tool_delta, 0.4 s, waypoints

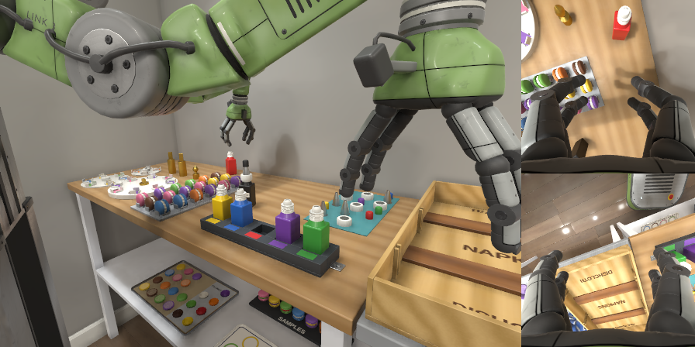R 151 98 248, 0 100 0, -51 0 86, 126, tips 18 -74 147, 18 74 147, -18 74 147, -18 -74 147. L -100 135 1065, -15 96 23, 86 1 51, 65, tips 18 40 147, 18 -40 147, -18 -40 147, -18 40 147. Base. Camera 1170, -1 25 97, 100 4 0

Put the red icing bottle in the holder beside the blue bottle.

R500501500 L627530578497508509501t500499500i500501500m500501500r500499500 B500500500
